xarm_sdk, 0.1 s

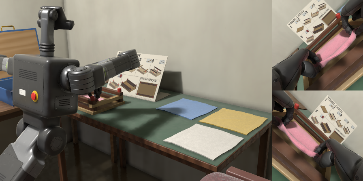R 397 101 819, 17 1 -99, 98 11 17, 2, tips 16 42 123, 23 59 125, 7 58 125, -10 43 56, -22 42 51. L 410 290 816, 17 -4 -99, -96 23 -17, 2, tips 16 -41 122, 22 -58 125, 5 -57 124, -10 -43 56, -22 -42 51. Base. Camera -674 -1133 1349, 73 62 -29, 64 -77 -3
right.set_servo_cartesian([396.8, 100.6, 819.3, 170.2, 0.3, 96.3])
right.set_gripper_position(16)
right.move_thumb(15.9, 41.7, 122.7)
right.move_index(22.7, 58.8, 125.4)
right.move_middle(7.0, 58.2, 124.7)
right.move_ring(-10.1, 42.7, 55.7)
right.move_little(-22.0, 41.9, 51.1)
left.set_servo_cartesian([409.5, 290.4, 816.5, -170.2, 0.0, -103.7])
left.set_gripper_position(16)
left.move_thumb(15.8, -41.1, 122.3)
left.move_index(22.4, -58.4, 124.7)
left.move_middle(4.7, -57.4, 124.2)
left.move_ring(-10.0, -43.3, 56.2)
left.move_little(-21.7, -42.1, 50.9)
base.move(0.0, 0.0, 0.0)

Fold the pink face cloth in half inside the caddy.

right.set_servo_cartesian([392.3, 101.6, 820.6, 170.2, 0.3, 96.3])
right.set_gripper_position(0)
right.move_thumb(18.4, 64.6, 111.4)
right.move_index(20.6, 43.6, 119.2)
right.move_middle(5.9, 46.0, 118.3)
right.move_ring(-10.3, 43.0, 55.3)
right.move_little(-21.4, 41.1, 51.5)
left.set_servo_cartesian([405.5, 290.8, 820.7, -170.2, 0.0, -103.8])
left.set_gripper_position(0)
left.move_thumb(18.9, -63.3, 111.5)
left.move_index(20.8, -45.5, 119.6)
left.move_middle(4.9, -45.2, 118.0)
left.move_ring(-10.3, -42.7, 56.7)
left.move_little(-21.4, -42.1, 50.9)
base.move(-0.1, 0.0, 0.0)
